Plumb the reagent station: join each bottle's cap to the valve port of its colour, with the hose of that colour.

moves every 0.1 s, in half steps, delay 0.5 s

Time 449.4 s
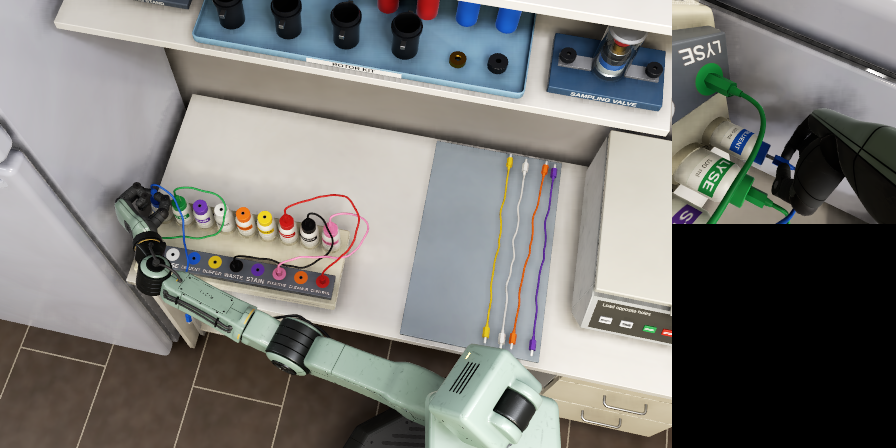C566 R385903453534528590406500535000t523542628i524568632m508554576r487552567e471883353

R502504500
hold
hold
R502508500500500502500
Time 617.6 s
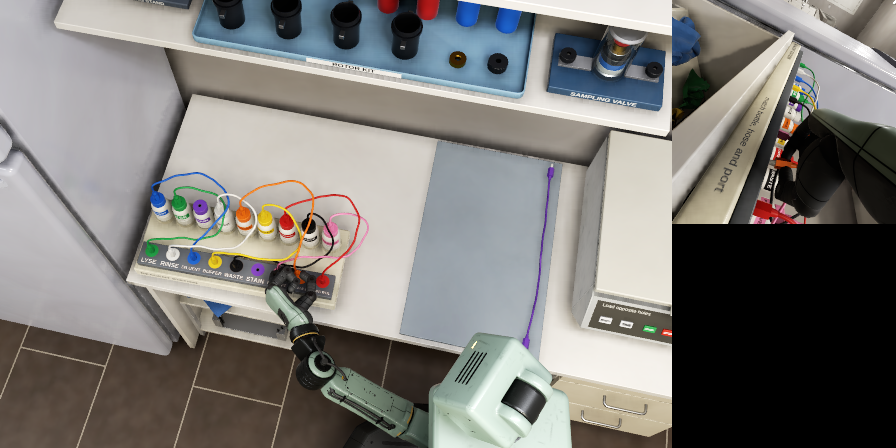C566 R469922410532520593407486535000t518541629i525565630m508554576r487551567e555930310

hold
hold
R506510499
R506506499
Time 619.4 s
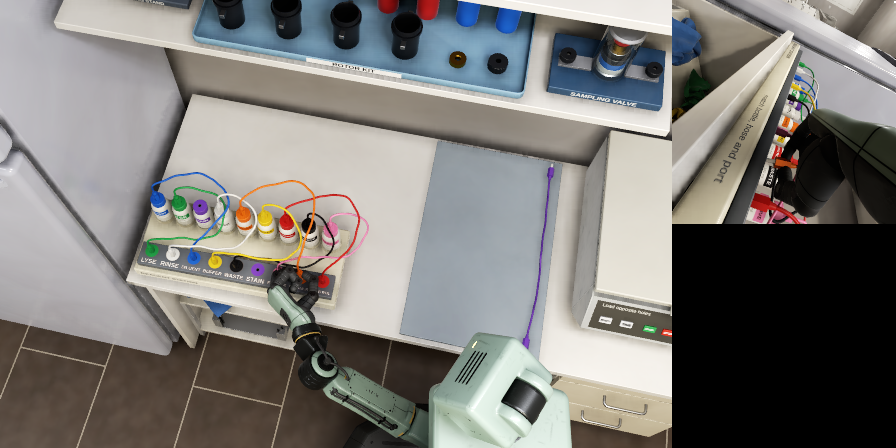C566 R470921410532520593407487535000t519540629i525565630m508554576r487551567e555930310

R504508501
R504508501
R506508499
hold
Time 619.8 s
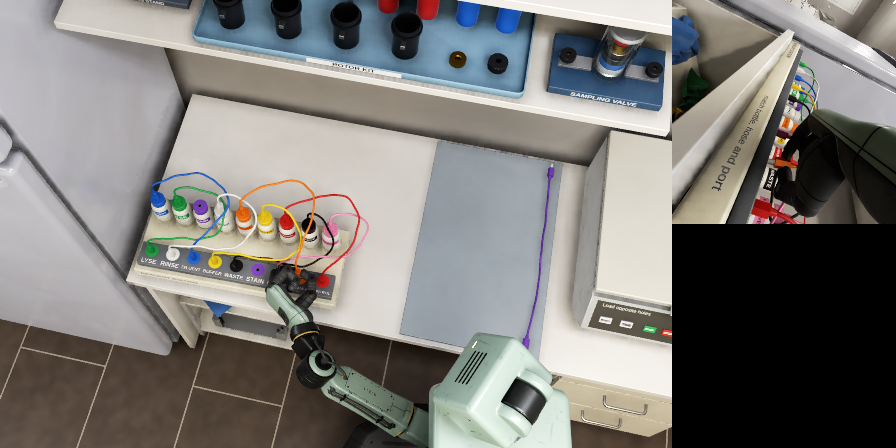C566 R469922411532519593407486535000t519540629i525565630m508554576r487551567e555930310

hold
R506510501
R506514501
R508518502
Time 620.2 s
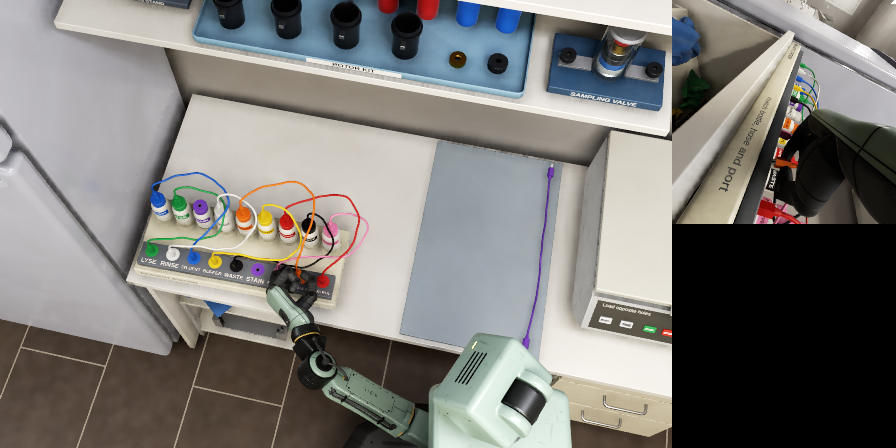C566 R469923410531520593407486534000t518541629i525565630m508554576r487551567e556930310

R510520502
R509522504
R509526504
R509530504
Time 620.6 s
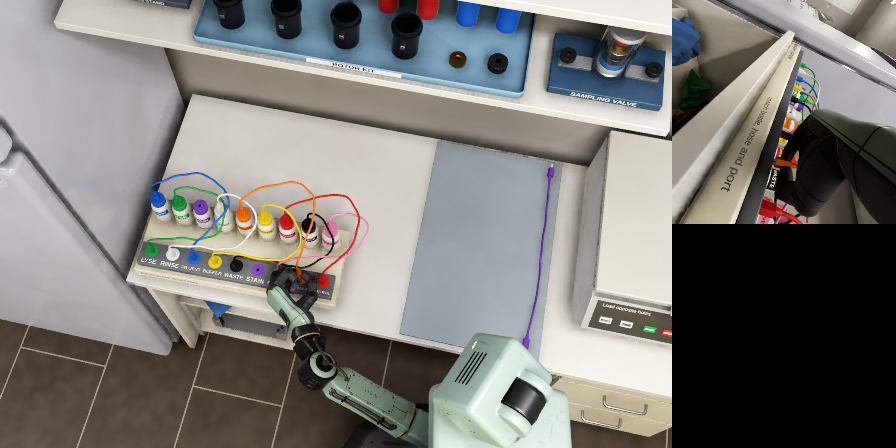C566 R470923410531519593407485534000t518541629i525565630m508554576r487551567e556930310

R509530506
Ri506474482
hold
hold
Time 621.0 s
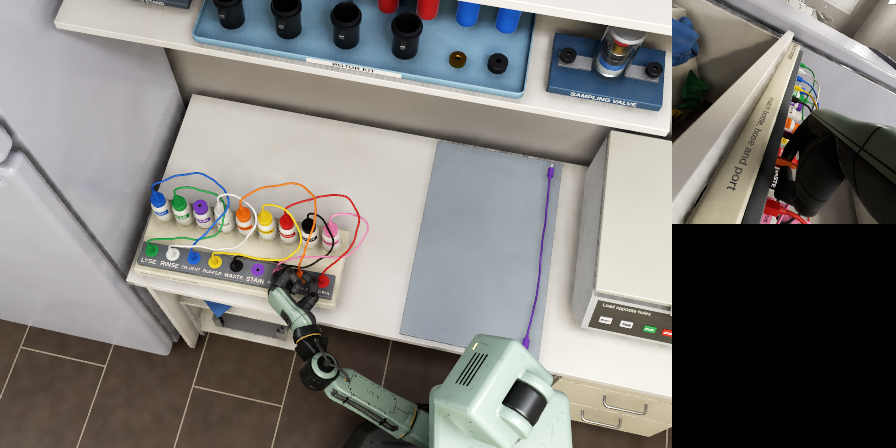C566 R470924410531520593407484534000t519541629i525566630m508554576r487551567e557930309

hold
R505516505t507521489i505479486
R505514505t502507497i501492496
R503512505t500499500i500499500
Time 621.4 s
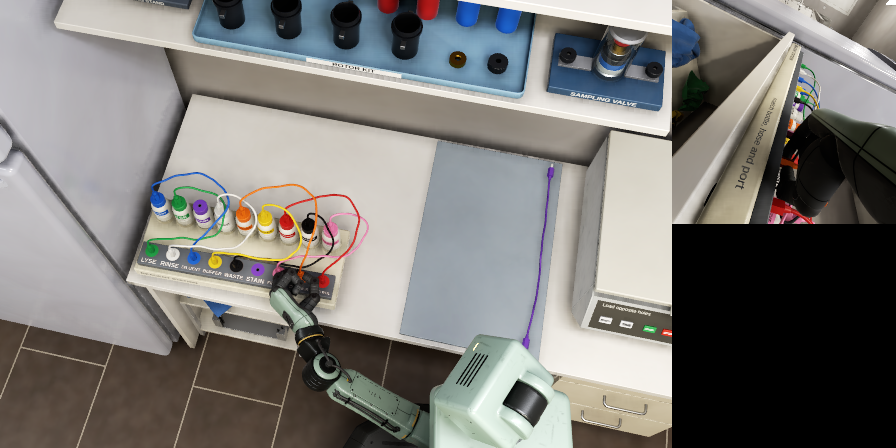C566 R471926410530520593407484533000t517542628i524566632m508554576r487551567e558930309

R504510503i500500499
R502506500i500500499
R501502496t500499499i500500499
R496498487t500497499i500501499
R495492475t502494500i500506498m500499504r500499504
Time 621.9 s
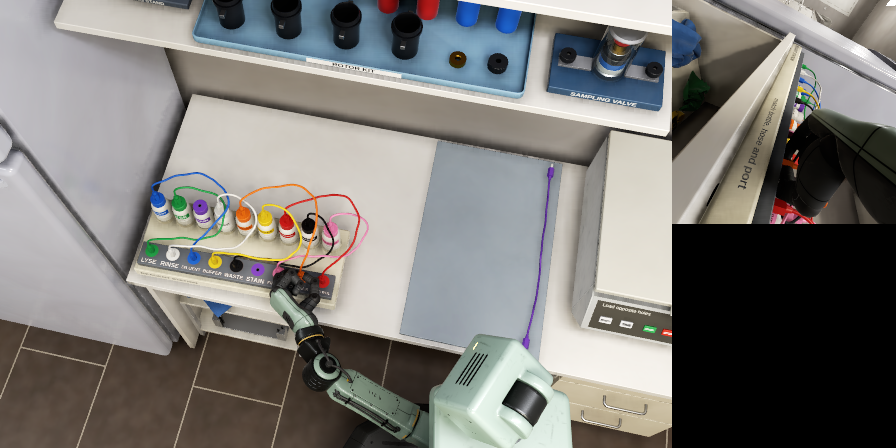C566 R471926410530520593407484533000t517541628i524567632m508554576r487551567e558930309

R492484458t504494501i500508497m500500507r500499506
R489480441t504497501m500500507r500499506
R494476427498504498500t503500501i499502500m500500507r500499507
R506472418495510493500t502502500m500499506r500499506
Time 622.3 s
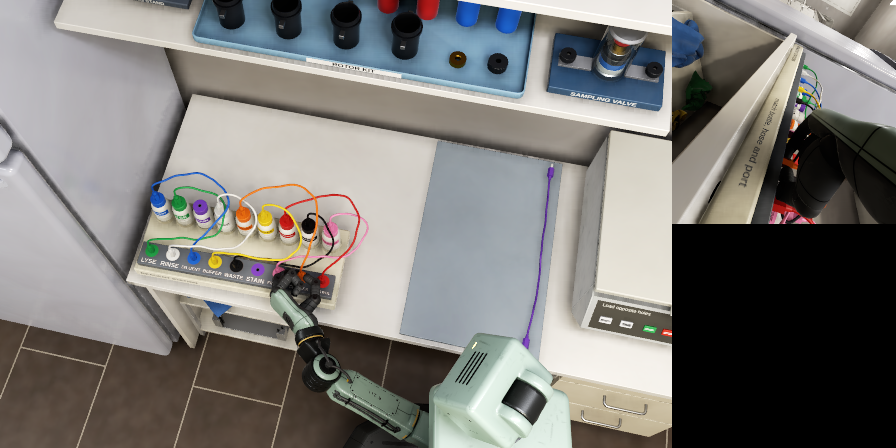C566 R471926409531520593407486534003t516540628i524571633m508554576r487551567e558930309

R527476416494516489500i500498500m500499505r500498505
R550482420493522484500m500500503
R573486437493526484500
R588488454494528489500m500500501
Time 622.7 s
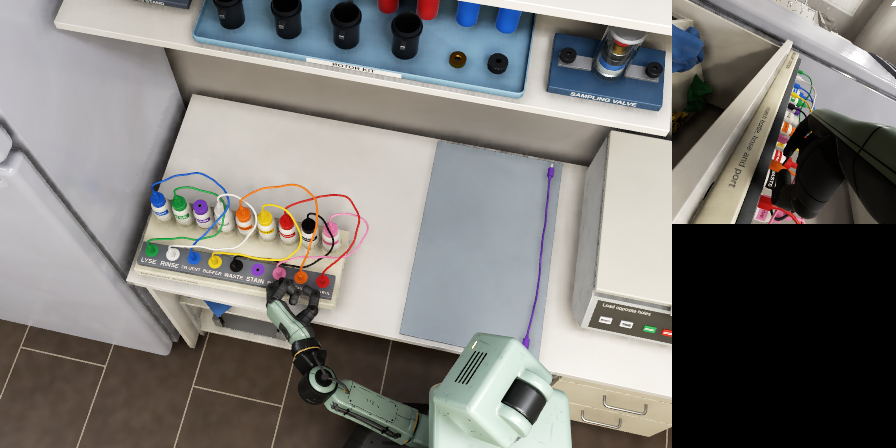C566 R469922399532520593407486535012t520534629i524578630m508553583r487550573e559930309

R601488473495528493500
R609486487497526495500
R612484491498526498500
R614484492498528498500
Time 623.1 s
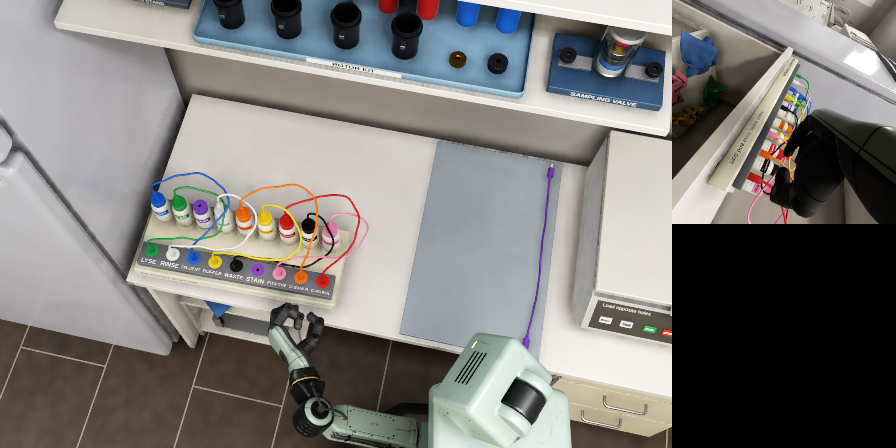C566 R478917381544520587411496546009t522536628i523577631m508552589r487548579e561930310

R613486494498532500500
R613486496498536500500
R611486495500540502500
R607484496499544504500
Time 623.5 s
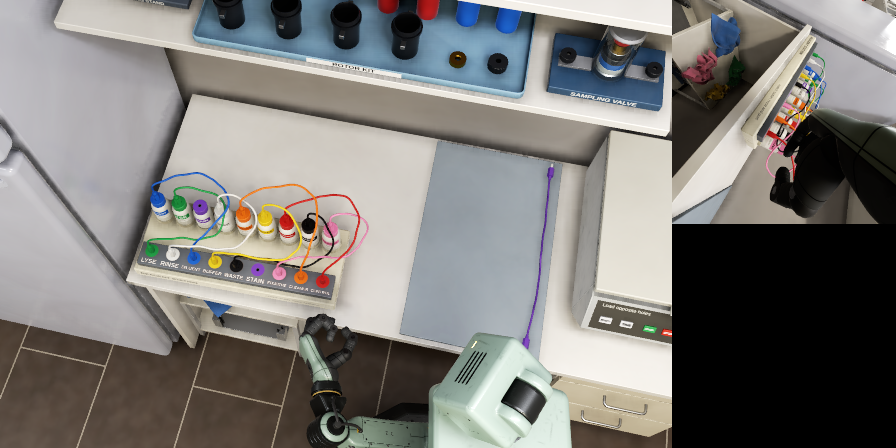C566 R501915375560520577421501561009t522536628i523577631m508552589r487548579e572929310

R595486504500548508500
R579490513503550515500
R562494524506548522500
R546496534509544526500
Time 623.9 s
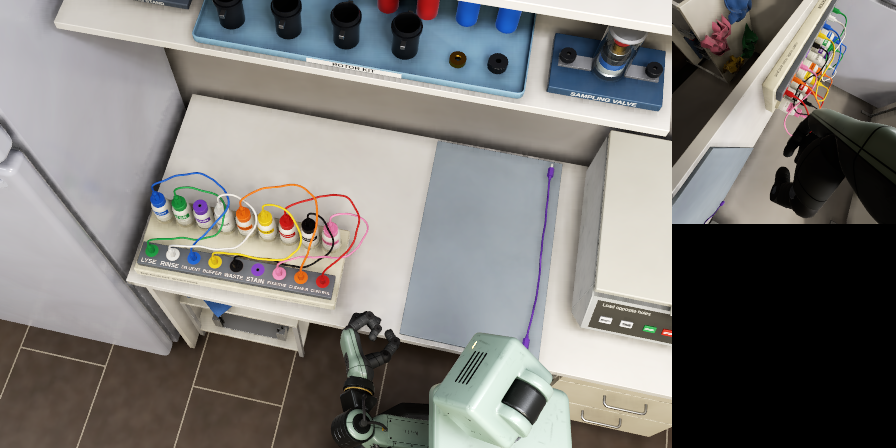C566 R526911373576522561437502578009t522536628i523577631m508552589r487548579e581926308

R539496540513540527500
R536498544515538527500
R538500546517538530500
R541500551521538531500
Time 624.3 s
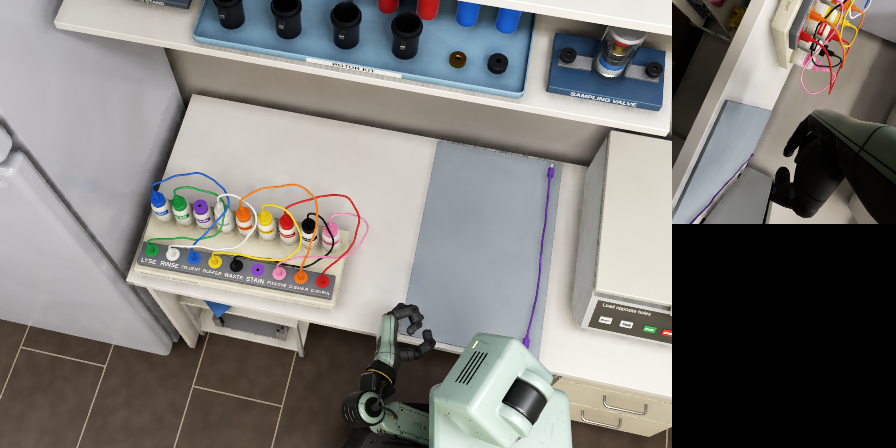C566 R546909373590530531468497595009t522536628i524577631m508552589r487548579e576927302

R546500556523538529500
R549500561525536527500
R555500564527536528500
R558502566529538528500
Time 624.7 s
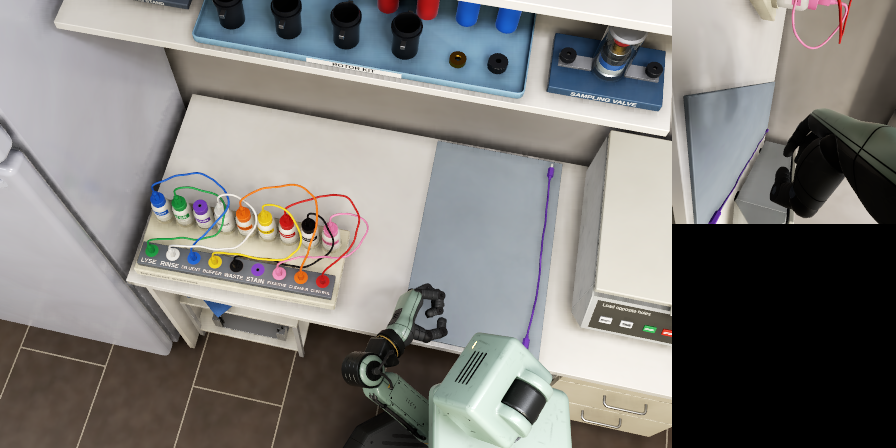C566 R554910381588547507500485599009t522536628i524577631m508552589r487548579e562930304

R565502572531538527500
R569502577533538527500
R574504580535538527500
R579506585538538526500
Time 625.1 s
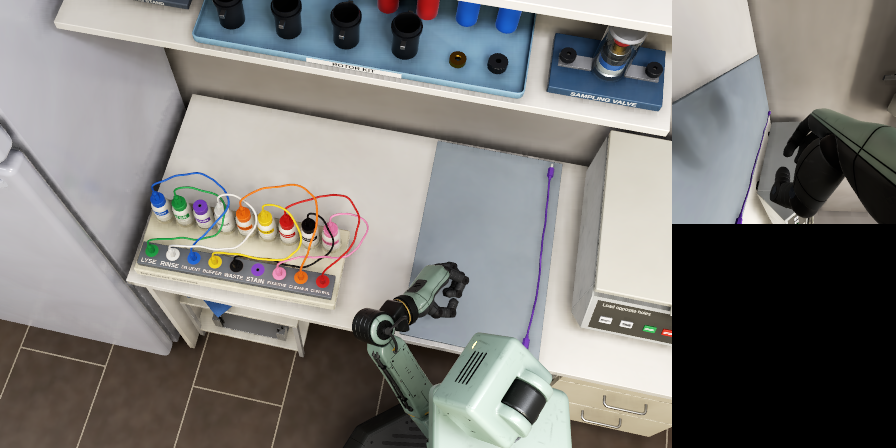C566 R564911392575566492533473590009t522536628i524577631m508552589r487548579e552930314

R583506588538538526500
R585506588536536525500
R585506588534534523500
R583506588534534523500
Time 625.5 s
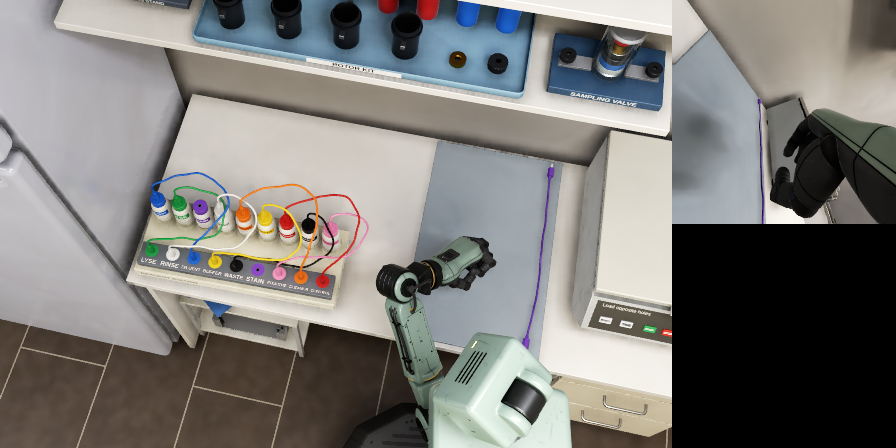C566 R577912408556582489564465569009t522536628i524577631m508552589r487548579e549928329

R583506588532534523500
R583508588530534524500
R583508586528534524500
R583508586526534523500
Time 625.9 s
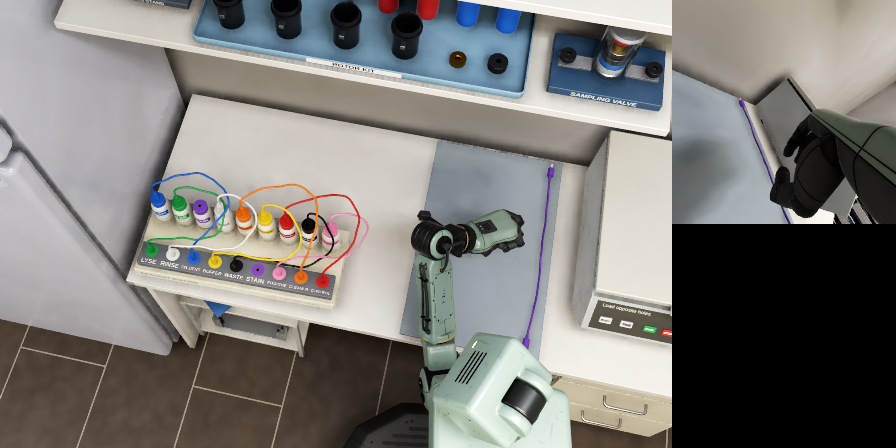C566 R594915427536593499586467538009t522536628i524577631m508552589r487548579e553923347

R580512583522532523500
R571518577518528522500
R554530566513520515500
R537542552509514508500
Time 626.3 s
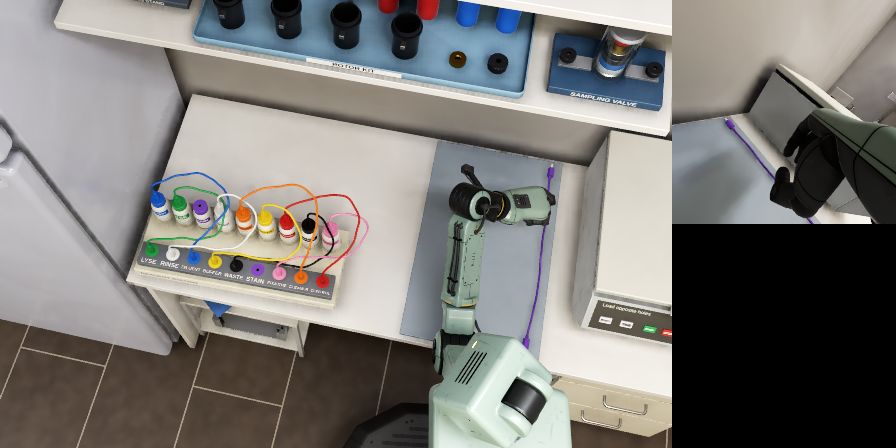C566 R610917447520597512597479507009t522536628i524577631m508552589r487548579e562914364

R523550539
R512550531504502501500
R508542520502500500500
R506528513
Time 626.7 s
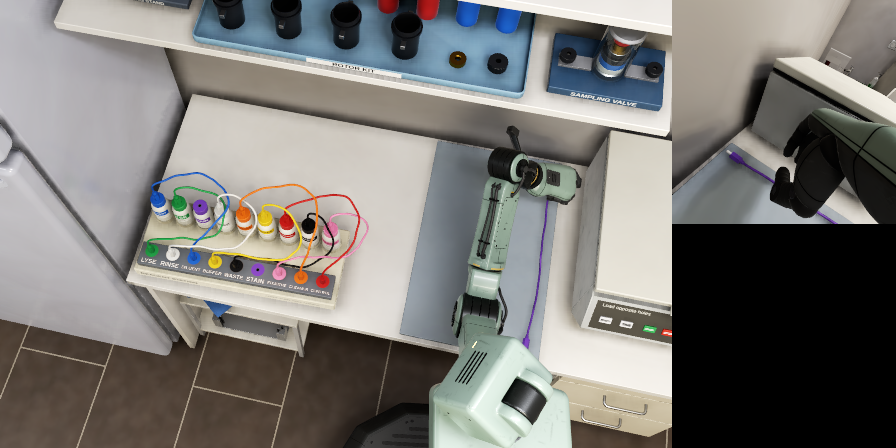C566 R625921465508597522598496483009t522536628i524577631m508552589r487548579e572902378

R503512507
hold
hold
hold
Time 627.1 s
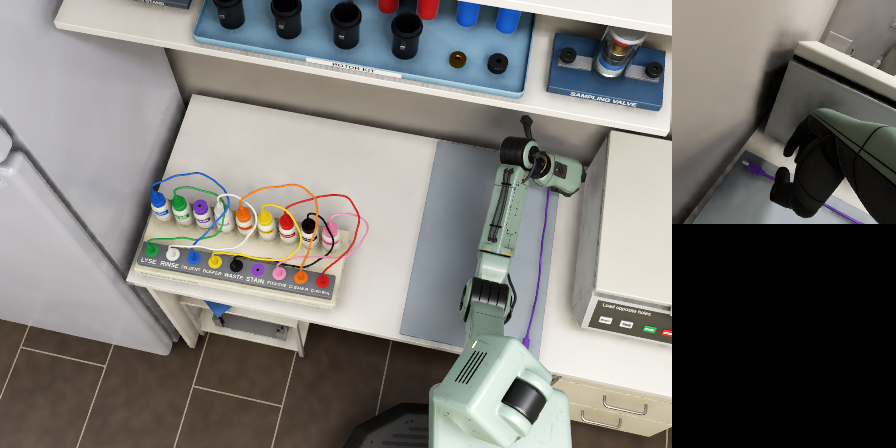C566 R629931473506597524598499479009t522536628i524577631m508552589r487548579e573899381

R502508511500502500500t501498500i500502500
R502516521500504500500
R502520529502506502500t500498500
R502524529502506502500
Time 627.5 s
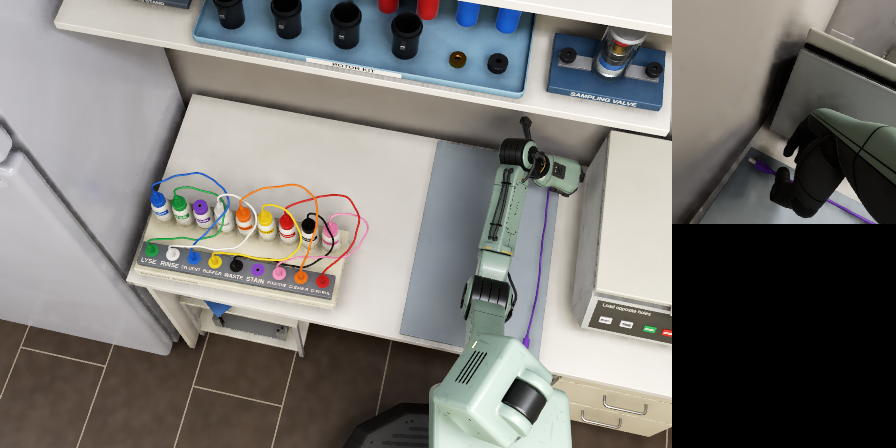C566 R629934474506597524598499479009t522536628i524577631m508552589r487548579e573899382

R502526519500504500500
R500526508500502500500
R500520502
R500514500
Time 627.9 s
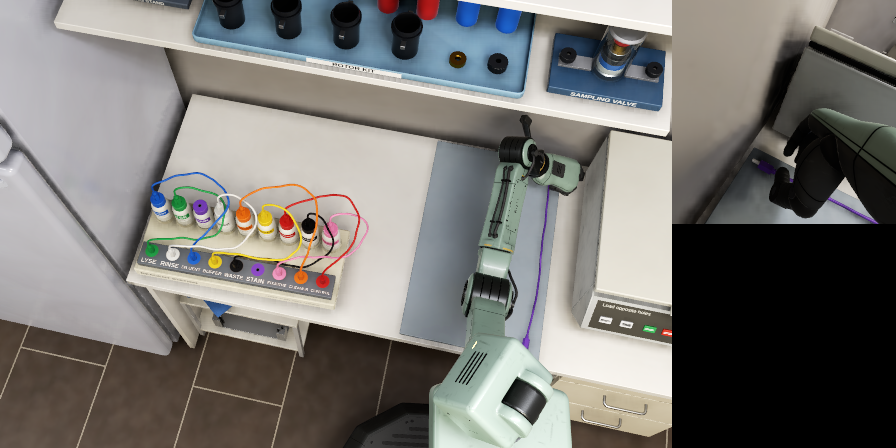C566 R630936477506597524597499477011t523535628i524578631m508552589r487548579e574895385

hold
hold
hold
hold
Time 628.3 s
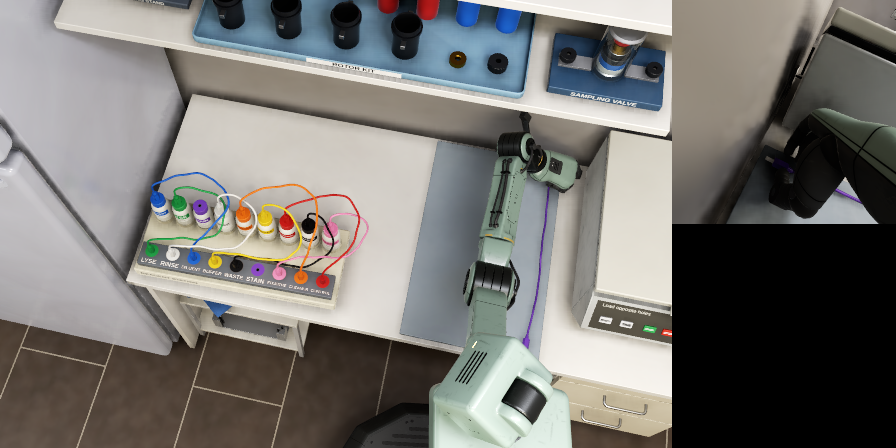C566 R630942481506597524597500474012t522534628i524579631m508552589r487548579e574892388

hold
Rt500502500i500497500
Rt500504500i500495500
hold
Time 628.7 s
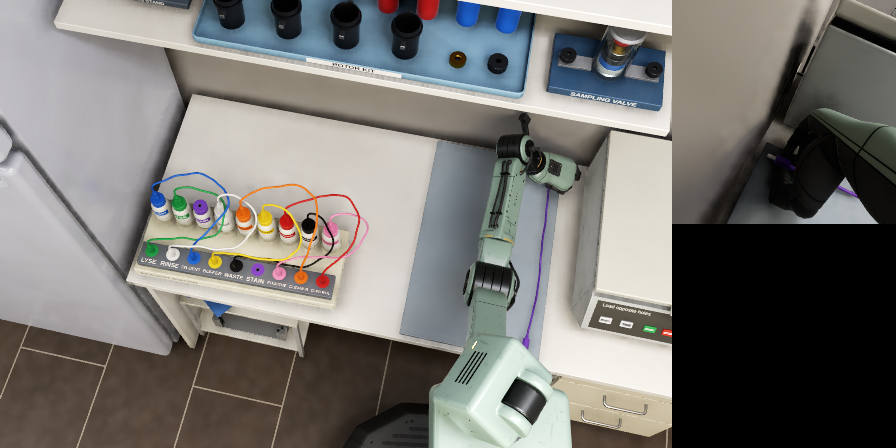C566 R630943481506597525597500474012t522534628i524578630m508552589r487548579e574892387

Rt500503500i501495500
Ri501495500
hold
Rt500499500i499500500
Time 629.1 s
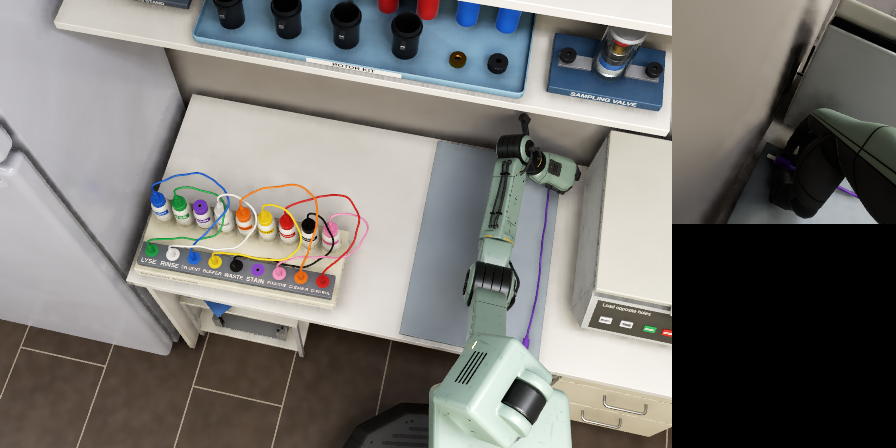C566 R630943481506597524597500474009t522536628i524576630m508552589r487548579e574892387

Rt501505498i501494497m500500499r500501499
Rt502516492i503485491m500500496r500500497
Rt503524487i505477485r500500496
Rt503523487m500500496
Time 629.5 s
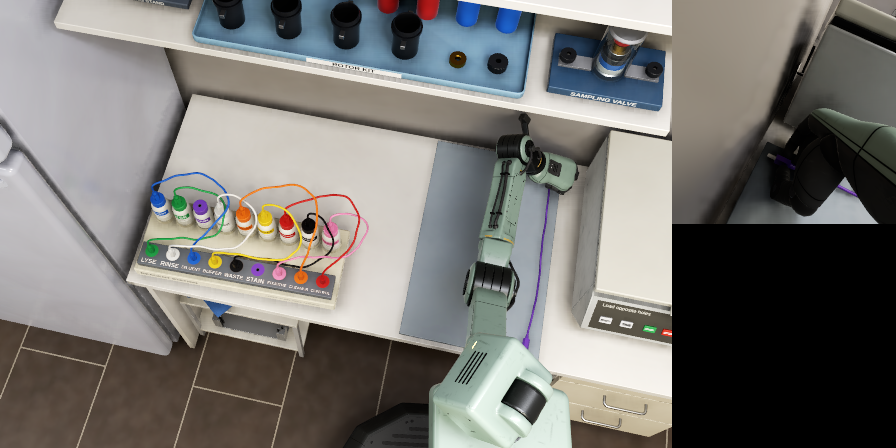C566 R630943481506597524597500474004t522539628i525571631m508552589r487548579e574892387

Rt503525487i504478487m500500496r500500497
Rt503524487i505478486m500500496r500500497
Ri505477485m500500496r500500497
Rm500500496r500501497
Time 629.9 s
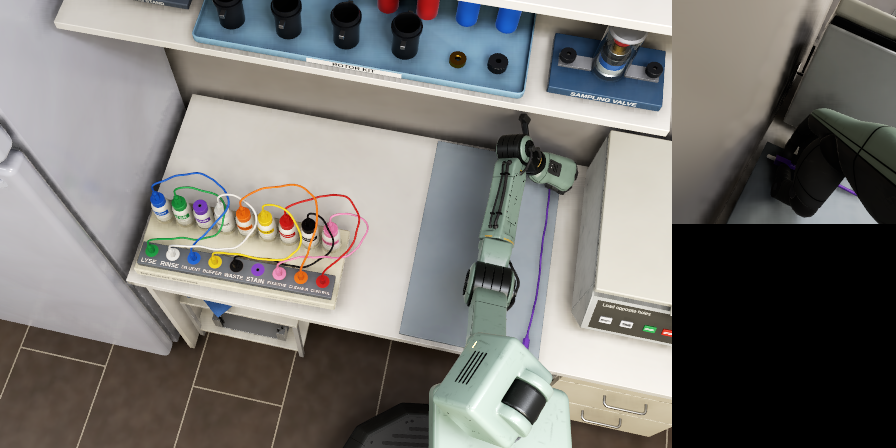C566 R630943481506597524597500474000t522541627i525568629m508552586r487548577e574892387

Rm500500496r500501497
hold
Rm500501497r500501497
R498500500
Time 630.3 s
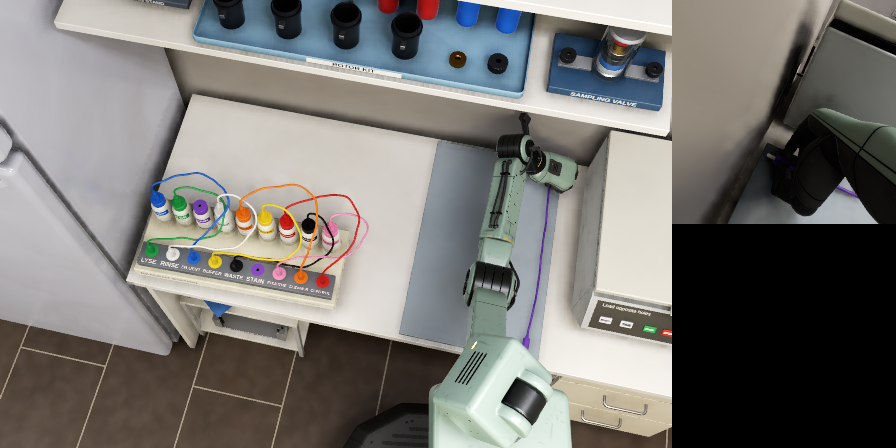C566 R630942481506597525597500474000t523542628i524568630m508552581r487548573e574892387

R498488500
R500474500t502522486m500501499r500502499
R500464500t502519489i504481487m500501499r500502498
R500468500t501515492i503484490m500501498
